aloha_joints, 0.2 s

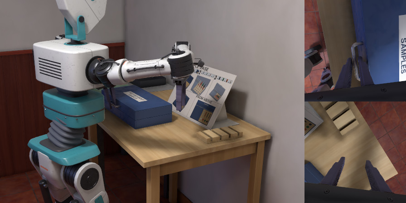R joints 129 72 -122 118 -77 90 -74, 380 -341 177, 0 0 -100, -89 -46 0, 60. L joints 93 42 -102 130 -106 77 -17, 373 124 71, 19 -6 -98, 94 -29 19, 18. Torso joints 393. Base. Camera -944 -1426 744, 69 66 -31, 69 -72 0
[1.617, 0.734, -1.783, 2.261, -1.849, 1.346, -0.301, 0.14, 2.255, 1.248, -2.125, 2.051, -1.347, 1.565, -1.300, 0.47, 0.393, 0.000, 0.000, 0.000]

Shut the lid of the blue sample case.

[1.636, 0.741, -1.767, 2.274, -1.822, 1.361, -0.303, 0.14, 2.255, 1.249, -2.125, 2.052, -1.347, 1.565, -1.300, 0.47, 0.393, 0.000, 0.000, 0.000]
